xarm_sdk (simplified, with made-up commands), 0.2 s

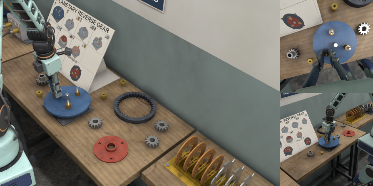R 327 278 78, 12 1 -99, 13 -99 0, 19. Base. Camera -28 -714 934, 48 61 -64, 82 -57 7
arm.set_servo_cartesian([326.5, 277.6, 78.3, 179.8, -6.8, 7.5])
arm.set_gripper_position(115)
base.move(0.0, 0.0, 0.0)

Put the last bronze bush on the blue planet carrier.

arm.set_servo_cartesian([326.5, 277.6, 74.3, 179.7, -6.8, 7.5])
arm.set_gripper_position(61)
